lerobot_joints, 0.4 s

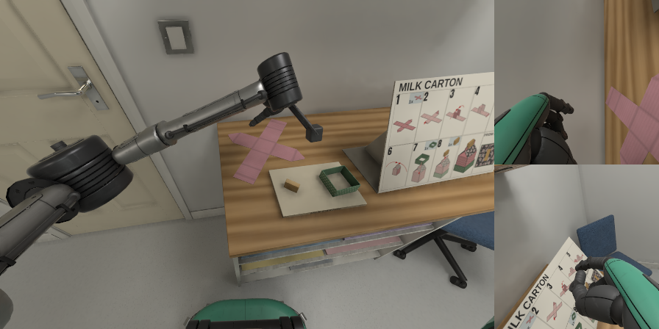R joints -4 68 60 134 52 -103 101, 400 -470 363, 73 13 -67, 19 -98 2, 0, tips 32 78 95, 29 110 121, 5 40 64, -10 38 59, -22 37 55. L joints 78 10 -68 97 18 -86 19, 574 -72 183, 50 36 -79, -72 68 -15, 72, tips 15 12 123, 15 -106 124, 6 -44 75, -10 -40 66, -21 -39 60. Torso joints 239. Base. Head -2 41. Camera 141 -3 449, 67 -2 -74, -3 -100 0
{"right_j1.pos": -4.1, "right_j2.pos": 67.6, "right_j3.pos": 60.0, "right_j4.pos": 134.1, "right_j5.pos": 51.5, "right_j6.pos": -103.0, "right_j7.pos": 100.7, "right_grip.pos": 0, "right_thumb_x.pos": 32.4, "right_thumb_y.pos": 77.8, "right_thumb_z.pos": 94.8, "right_index_x.pos": 28.8, "right_index_y.pos": 110.1, "right_index_z.pos": 121.4, "right_middle_x.pos": 5.4, "right_middle_y.pos": 40.1, "right_middle_z.pos": 63.6, "right_ring_x.pos": -9.8, "right_ring_y.pos": 37.8, "right_ring_z.pos": 58.7, "right_little_x.pos": -22.1, "right_little_y.pos": 37.3, "right_little_z.pos": 55.0, "left_j1.pos": 77.8, "left_j2.pos": 9.5, "left_j3.pos": -68.1, "left_j4.pos": 96.6, "left_j5.pos": 18.4, "left_j6.pos": -86.1, "left_j7.pos": 18.6, "left_grip.pos": 75, "left_thumb_x.pos": 15.1, "left_thumb_y.pos": 12.3, "left_thumb_z.pos": 123.0, "left_index_x.pos": 15.3, "left_index_y.pos": -105.6, "left_index_z.pos": 123.8, "left_middle_x.pos": 6.0, "left_middle_y.pos": -43.8, "left_middle_z.pos": 74.6, "left_ring_x.pos": -9.7, "left_ring_y.pos": -40.3, "left_ring_z.pos": 66.2, "left_little_x.pos": -21.4, "left_little_y.pos": -39.1, "left_little_z.pos": 59.8, "t1.pos": 239.4, "forward.pos": 0.0, "left.pos": 0.0, "turn_left.pos": 0.0, "pan.pos": -1.7, "tilt.pos": 40.6}

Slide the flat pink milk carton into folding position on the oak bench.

{"right_j1.pos": -4.3, "right_j2.pos": 67.5, "right_j3.pos": 59.9, "right_j4.pos": 134.2, "right_j5.pos": 51.4, "right_j6.pos": -102.9, "right_j7.pos": 100.7, "right_grip.pos": 0, "right_thumb_x.pos": 33.0, "right_thumb_y.pos": 77.9, "right_thumb_z.pos": 95.3, "right_index_x.pos": 28.8, "right_index_y.pos": 110.3, "right_index_z.pos": 121.7, "right_middle_x.pos": 5.4, "right_middle_y.pos": 40.2, "right_middle_z.pos": 64.1, "right_ring_x.pos": -9.8, "right_ring_y.pos": 37.9, "right_ring_z.pos": 58.6, "right_little_x.pos": -21.9, "right_little_y.pos": 37.3, "right_little_z.pos": 54.9, "left_j1.pos": 75.1, "left_j2.pos": 9.6, "left_j3.pos": -66.1, "left_j4.pos": 90.3, "left_j5.pos": 30.2, "left_j6.pos": -88.4, "left_j7.pos": 31.3, "left_grip.pos": 75, "left_thumb_x.pos": 15.0, "left_thumb_y.pos": 12.0, "left_thumb_z.pos": 123.1, "left_index_x.pos": 15.4, "left_index_y.pos": -105.7, "left_index_z.pos": 124.1, "left_middle_x.pos": 6.0, "left_middle_y.pos": -43.5, "left_middle_z.pos": 74.8, "left_ring_x.pos": -9.8, "left_ring_y.pos": -40.5, "left_ring_z.pos": 66.4, "left_little_x.pos": -20.9, "left_little_y.pos": -39.3, "left_little_z.pos": 60.3, "t1.pos": 240.4, "forward.pos": 0.1, "left.pos": -0.1, "turn_left.pos": 0.0, "pan.pos": -1.9, "tilt.pos": 40.6}
